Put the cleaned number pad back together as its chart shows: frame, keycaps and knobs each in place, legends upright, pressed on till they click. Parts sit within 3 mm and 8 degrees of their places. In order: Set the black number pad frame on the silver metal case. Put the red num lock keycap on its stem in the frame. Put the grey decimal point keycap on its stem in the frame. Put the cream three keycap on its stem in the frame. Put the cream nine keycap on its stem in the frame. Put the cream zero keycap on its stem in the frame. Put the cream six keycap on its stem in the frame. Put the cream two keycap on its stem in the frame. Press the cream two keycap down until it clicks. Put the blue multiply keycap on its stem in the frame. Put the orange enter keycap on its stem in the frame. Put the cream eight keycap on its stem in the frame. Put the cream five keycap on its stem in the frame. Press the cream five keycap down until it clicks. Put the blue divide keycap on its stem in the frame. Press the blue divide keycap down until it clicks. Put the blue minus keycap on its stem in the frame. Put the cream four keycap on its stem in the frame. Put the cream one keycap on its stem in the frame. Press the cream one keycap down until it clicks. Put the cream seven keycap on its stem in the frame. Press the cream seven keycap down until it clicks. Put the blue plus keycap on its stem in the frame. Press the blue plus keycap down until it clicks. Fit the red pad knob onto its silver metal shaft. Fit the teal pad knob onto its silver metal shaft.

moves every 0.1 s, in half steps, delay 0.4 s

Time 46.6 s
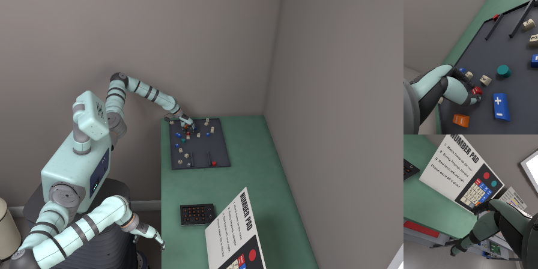C539 R460779435500600500598500480081t513490603i518589604m503590605e381744390 L486830651505600499402505518011t513477604i513444605m505463562e399751651

hold
Lt500495500i500504500
Lt500495500i500505500
Lt500500499i500502500
Lt500496499i500504499m500500499
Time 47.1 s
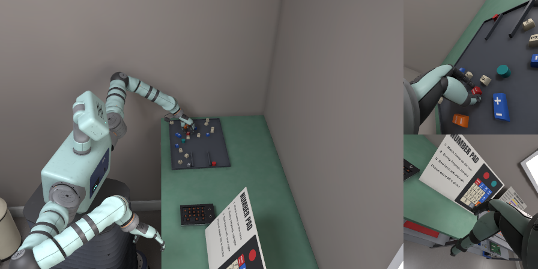C539 R460779435500600500598500480081t513490603i518589604m503590605e381744390 L486830651505600499402506518009t513476605i513445605m505463562e399750651

L496496499t501492497i501508497m500500497
L496490499
L498482499t501491498m500500497
L498474499m500500497
L499472497i501507498
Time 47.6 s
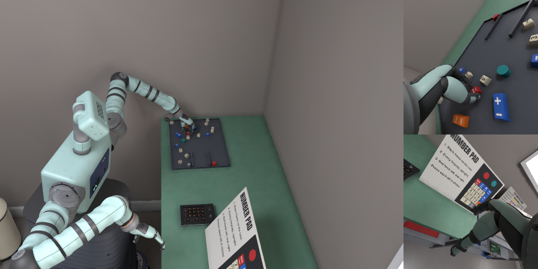C539 R460779435500600500598500480081t513490603i518589604m503590605e381744390 L487830650505600499402506518006t513474604i513448606m505463562e399750651

L504478480500506500500m500500497
L509488459500512500500
L517494432500518500500
L522496408500526500500m500500498
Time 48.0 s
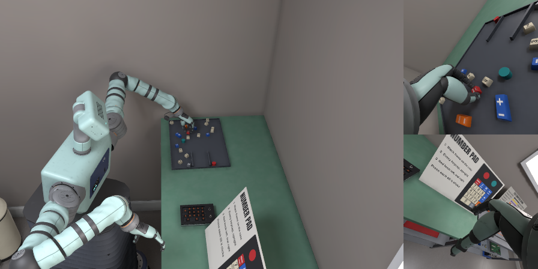C539 R460779435500600500598500480081t513490603i518589604m503590605e381744390 L486827650505600499402505518004t513473604i513449605m505463559e397750651

L523496392498530499500
L522496388498532499500
L523496386500532500500t500492498m500499498
L521496385500532500500
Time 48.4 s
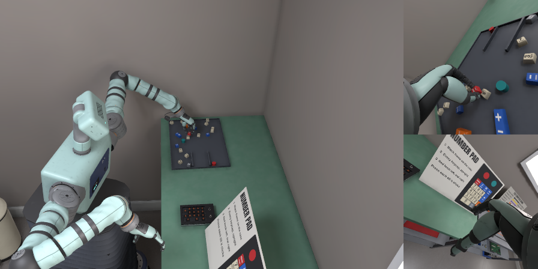C539 R460779435500600500598500480081t513490603i518589604m503590605e381744390 L489824642505600499404505526004t513472604i513448605m506463556e400748651

L521496385498532499500
L519496384498532499500
L517496384498532499500
L516496386498532499500e589492463
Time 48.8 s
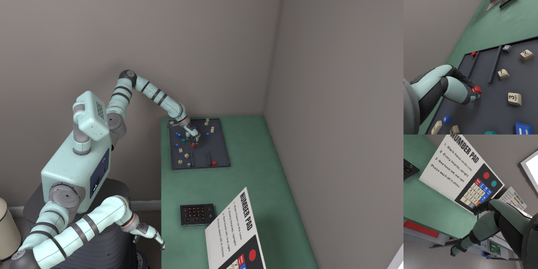C539 R460779435500600500598500480081t513490603i518589604m503590605e381744390 L494824617504600498413505549004t513472604i513448605m506463554e412746650

L515496383499532497500
L514494385501532498500
L513488385500532500500
L511482384498532499500
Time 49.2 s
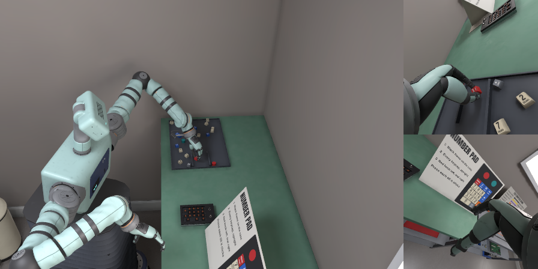C539 R460779435500600500598500480081t513490603i518589604m503590605e381744390 L499824591503600496427505569005t512472605i513448605m506462553e429746646

L508482385498532499500
L508486385498532499500e570508429
L508492385498532499500
L508496387499530497500
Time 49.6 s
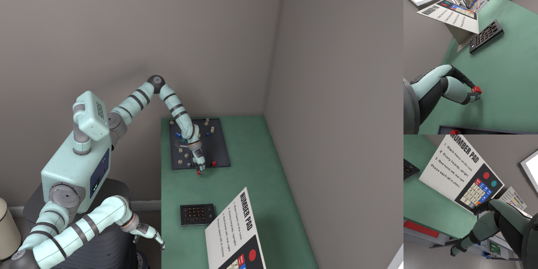C539 R460779435500600500598500480081t513490603i518589604m503590605e381744390 L503823565503600496447505585005t512472605i513448605m506462553e448744635

L505500397499528497500
L502500411498524499500
L503500436498518499500
L501500463499512497500e518514464
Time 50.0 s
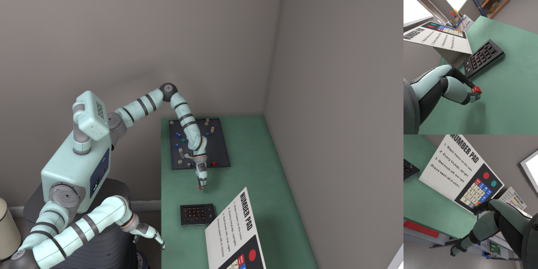C539 R460779435500600500598500480081t513490603i518589604m503590605e381743390 L505821539501600495470505595005t512472605i513448605m506462553e464746619

L499498483
hold
hold
hold
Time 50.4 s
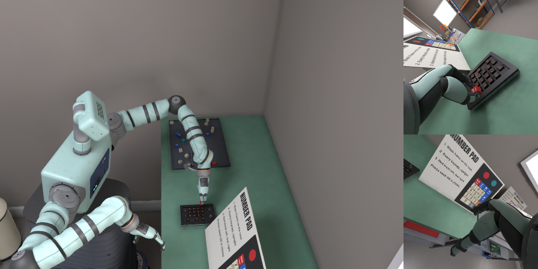C539 R460779434500600500598500480081t513490603i518589604m503590605e381743390 L507822519500600495488505599005t512472605i513448605m506462553e473753605

hold
hold
L497498503
hold
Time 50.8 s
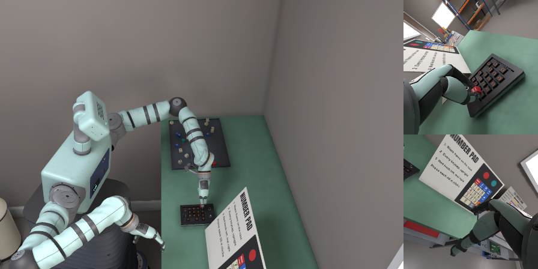C539 R460779434500600500598500480081t513490603i518589604m503590605e381743390 L507822517501600494490506599005t512472605i513448605m506462553e474753603

L499498504
hold
hold
hold
L498504499t502484494i503516494m500501501
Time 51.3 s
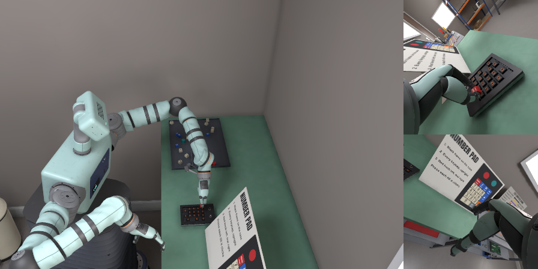C539 R460779434500600500598500480081t513490603i518589604m503590605e381744390 L507822517501600494490506599005t512472605i513448605m506462553e474753603

L499512497t504472487i505526487
L500512500t505466481i507532481
L499510502i506532481
L497510501i507532481m500499499
L498510499
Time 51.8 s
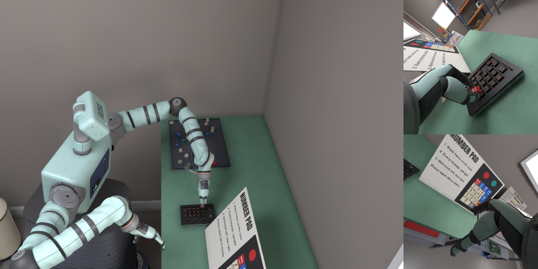C539 R460779434500600500598500480081t513490603i518589604m503590605e381744390 L507823517501600494490506599004t512472604i513449605m506462553e474753603

L498514499502500501500
L498518499
L500518500
hold
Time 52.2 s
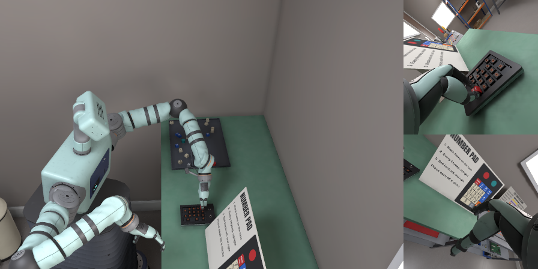C539 R460779435500600500598500480081t513490603i518589604m503590605e381743390 L507825517501600494490506599002t512470604i513449605m506463553e475755602

hold
L498512499t502482493i503518493
L498508499t500499500i500501500
L500502500t500501500i500499500
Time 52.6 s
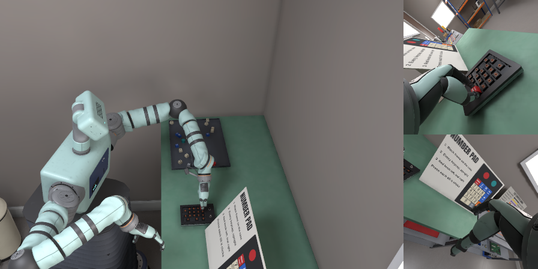C539 R460779435500600500598500480081t513490603i518589604m503590605e381744390 L507826517501600494490506599003t512471604i513449605m506462553e475756602

L499496502t500501500i500498500
L497484501t500501500i500498500
L497472503t500501500i500497500
L498472520498494499500t501510500i500491500m500502503
L498478541500488500500i500491500m500500505
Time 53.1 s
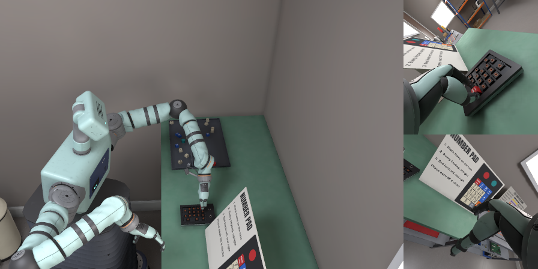C539 R460779434500600500598500480081t513490603i518589604m503590605e381744390 L507826517501600495490505599006t512473604i513448605m506462553e475755602

L502484570500482500500m500500505e475478547
L504490595499474502500m500500505e461472565
L502494607500470500500m500500504
L501498613500468500500m500501504
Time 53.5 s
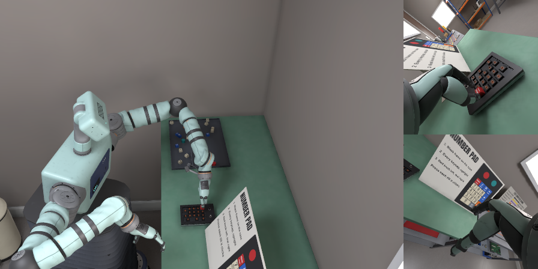C539 R460779434500600500598500480081t513490603i518589604m503590605e381744390 L507822518501600494488506599010t512476604i513444605m506462553e474753604

L501498613500468500500
L501498613502468501500
L499498613501468503500
L497498612501468503500e436492551
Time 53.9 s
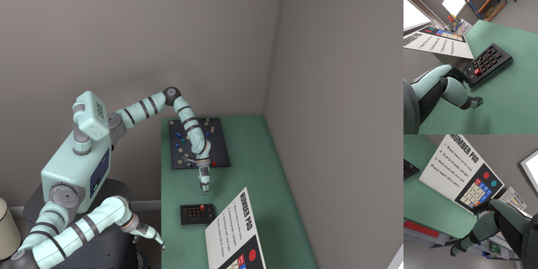C539 R460779434500600500598500480081t513490603i518589604m503590605e381743390 L508820538502600494470506595021t513484604i513438605m506463560e465747618

L494498613502468501500e436494545
L494496613500468500500e435500541
L492498613500468500500
L492498613502468501500
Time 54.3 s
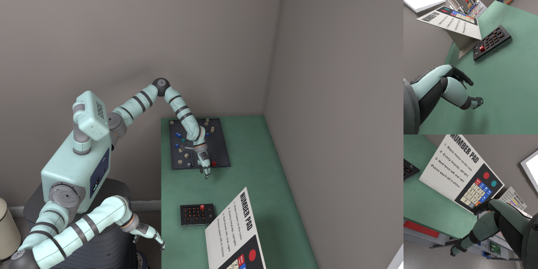C539 R460779435500600500598500480081t513490603i518589604m503590605e381743390 L508820563503600495447506584021t513484604i513437605m506464562e451745633

L492496613502468501500
L491498612502468501500
L489498612502468501500
L487496611502468501500
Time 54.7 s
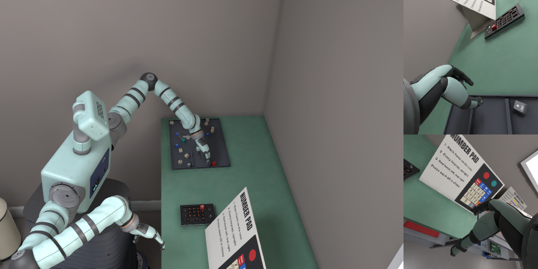C539 R460779435500600500598500480081t513490603i518589604m503590605e381744390 L507820588504600495427506569021t513484604i513437605m506464562e435745643

L485496610501468498500
L485498610501470498500
L486500600502472501500
L486502588502474501500e480506504
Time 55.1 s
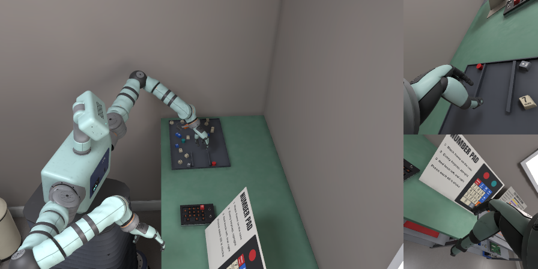C539 R460779435500600500598500480081t513490603i518589604m503590605e381744390 L506820614505600497413506549021t513484604i513437605m506464562e421746648

L489502564502480501500e486508504
L492500539502488501500
L496498520
hold
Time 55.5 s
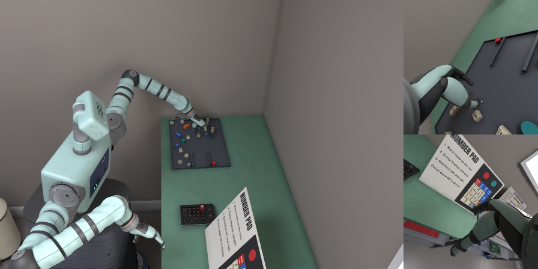C539 R460779435500600500598500480081t513490603i518589604m503590605e381744390 L503820638506600498404506527021t513484604i513437605m506464562e413746650

hold
hold
hold
hold
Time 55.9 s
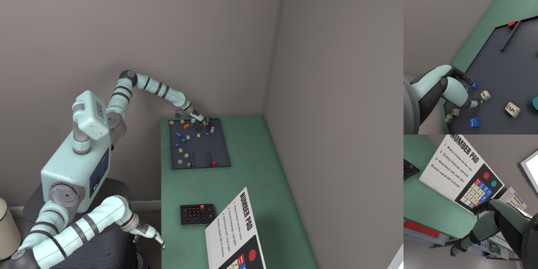C539 R460779435500600500598500480081t513490603i518589604m503590605e381743390 L501821648505600499402505517021t513484604i513437605m506464562e410747651

L497496497
L497496495
hold
hold
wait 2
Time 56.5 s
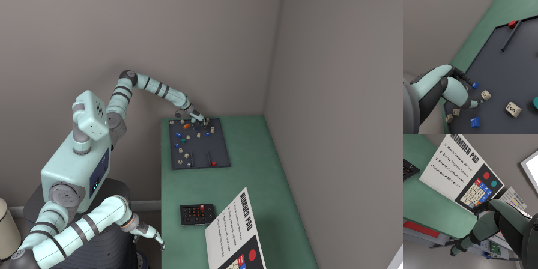C539 R460779435500600500598500480081t513490603i518589604m503590605e381743390 L501821648505600499402505517021t513484604i513437605m506464562e410747651

Le508488496
hold
Le510486495
hold
Le510486495
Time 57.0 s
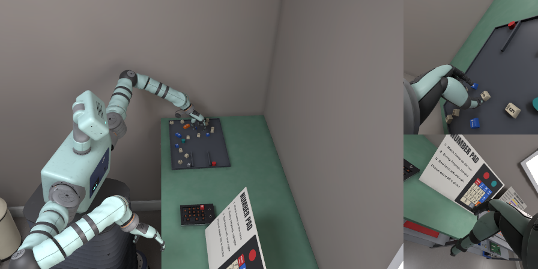C539 R460779435500600500598500480081t513490603i518589604m503590605e381743390 L501821648505600499402505517021t513484604i513437605m506464562e410747651

L499494497
L499494489
L501494477500504500500
L501494463500510500500
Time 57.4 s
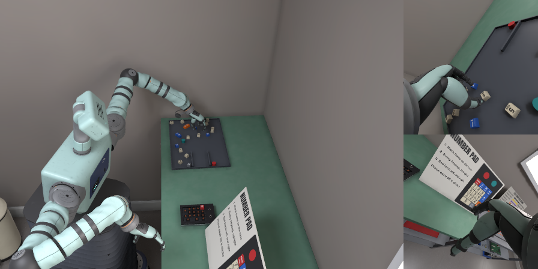C539 R460779435500600500598500480081t513490603i518589604m503590605e381744390 L501821648505600499402505517021t513484604i513437605m506464562e412744650

L499494448498514499500
L497494441498520499500
L496496438501526498500
L494496439500530500500
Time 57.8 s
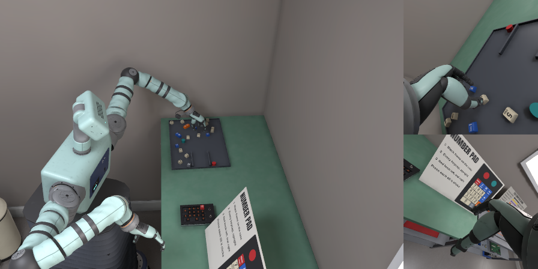C539 R460779435500600500598500480081t513490603i518589604m503590605e381744390 L502820644505600499402505520021t513484604i513437605m506464562e413742649

L489496440500534500500
L487498441500538500500
L484496443498542499500
L479496445498546499500
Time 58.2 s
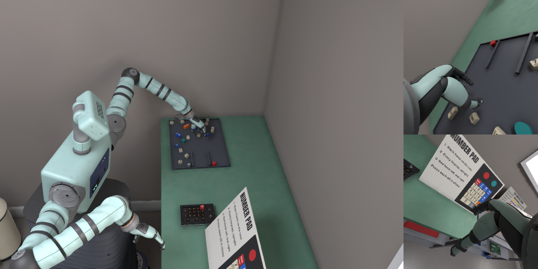C539 R460779435500600500598500480081t513490603i518589604m503590605e381744390 L501820631505600498407506536021t513484604i513437605m506464562e414742649

L475496446499552502500
L472496447499556502500
L472496449498560499500
L467496452498564499500
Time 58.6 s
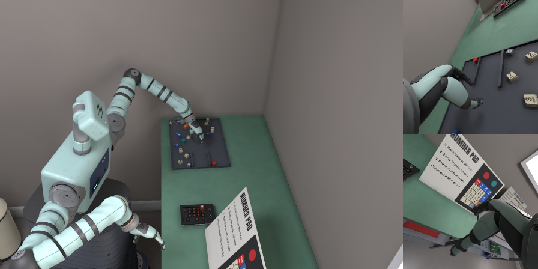C539 R460779435500600500598500480081t513490603i518589604m503590605e381744390 L498820618505600497422506562021t513484604i513437605m506464562e416743649

L465496456499564502500
L474498469499548502500
L483498482500530500500
L487498488500522500500
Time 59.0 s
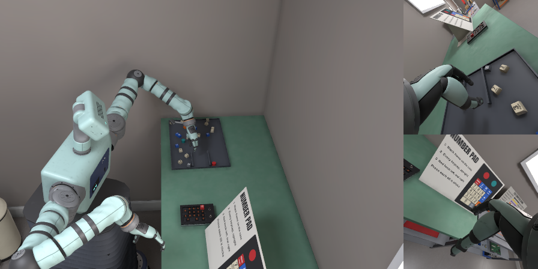C539 R460779435500600500598500480081t513490603i518589604m503590605e381744390 L492820607503600495457506590021t513484604i513437605m506464562e420745649

L487496488499520502500
L486496490499520502500
L486498490500520500500
L489498488502518501500
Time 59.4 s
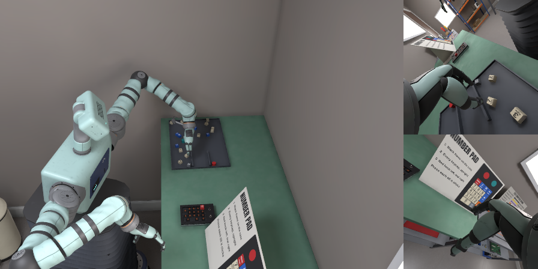C539 R460779435500600500598500480081t513490603i518589604m503590605e381744390 L487820600501600494488506599021t513484604i513437605m506464562e425746648

L488498486502520501500e515510498
L484498485500526500500e509526505
L479500485498532499500e509532505
L478500485498536499500e514532502
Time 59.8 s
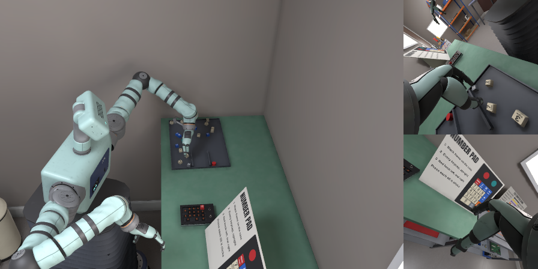C539 R460779435500600500598500480081t513490603i518589604m503590605e381744390 L485820598500600494503506600021t513484604i513437605m506464562e427746647

L480498483500534500500
L482498484500530500500
L485498487500524500500
hold
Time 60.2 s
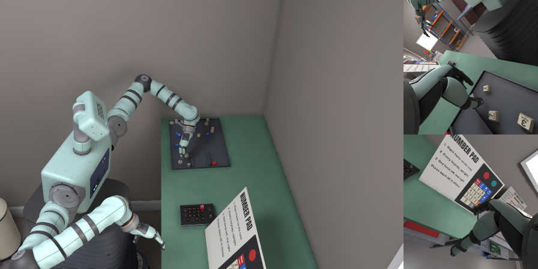C539 R460779435500600500598500480081t513490603i518589604m503590605e381744390 L481820595499600494525506597021t513484604i513437605m506464562e429750647

L496498499500504500500
hold
hold
L510498495500494500500t500497500i500503500
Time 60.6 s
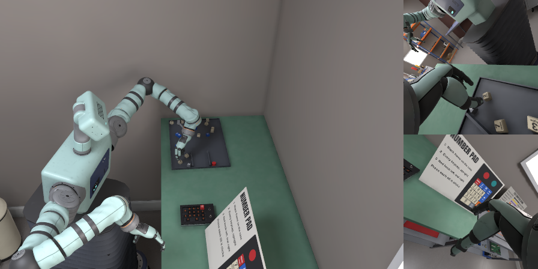C539 R460779435500600500598500480081t513490603i518589604m503590605e381744390 L478820592498600495544506590021t513484604i513437605m506464562e432754647

L523500488500486500500t500495500i500504500
L536500484500482500500
L543498482500478500500t500496500i500504500
L536496484500482500500t500497500i500504500
